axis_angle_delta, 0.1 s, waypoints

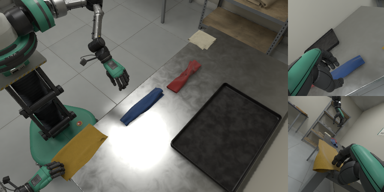R 518 -168 2, 2 65 -76, 0 76 65, 11, tips 15 37 122, 21 62 125, 4 64 125, -13 60 122, -27 62 110. L 474 280 166, 17 -2 -98, -98 1 -17, 33, tips 15 -23 124, 21 -71 125, 4 -71 125, -13 -71 122, -28 -73 110. Base. Camera 1024 -128 1042, -39 42 -82, 74 67 0

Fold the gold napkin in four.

right position: 0.0 -0.5 0.2; rotation: -0.99 0.17 -0.01 1.0; gripper: 0.0; thumb: 0.3 1.9 -0.8; index: -0.1 -1.5 -0.5; middle: 0.0 -0.8 -0.2; ring: 0.0 -0.3 0.0; little: 0.0 -0.3 0.0
left position: 0.1 -0.1 0.0; rotation: -0.01 1.00 0.04 0.3; thumb: 0.0 0.0 0.0; index: 0.0 0.0 0.0; middle: 0.0 0.0 0.0; ring: 0.0 0.0 0.0; little: 0.0 0.0 0.0
base: 0.0 0.0 0.0
